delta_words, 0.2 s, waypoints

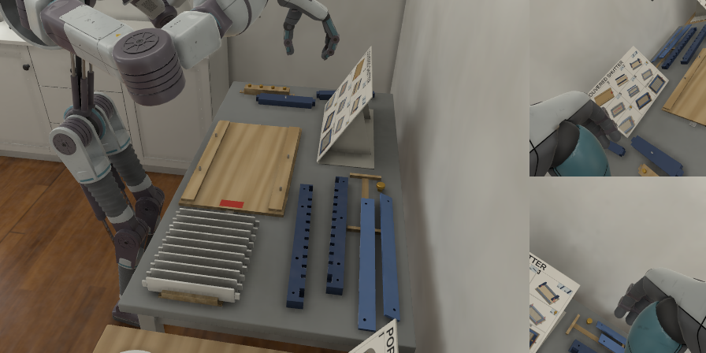R 118 492 1248, 0 100 0, 99 0 -15, 73, tips 22 11 153, 30 105 155, 6 105 154. L -51 538 1895, 1 100 0, -81 1 59, 74, tips 22 -11 153, 30 -105 155, 6 -105 154. Base. Camera 1736, 0 59 81, 100 0 0

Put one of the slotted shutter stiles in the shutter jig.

R left 1 down 53 near 42 tipaway 0 close 19t500510500i500490500m500489500 L left 19 down 55 near 27 tipnear 1 cw 12 tipleft 1 close 17t500491500i500507500m500506500 B500500500
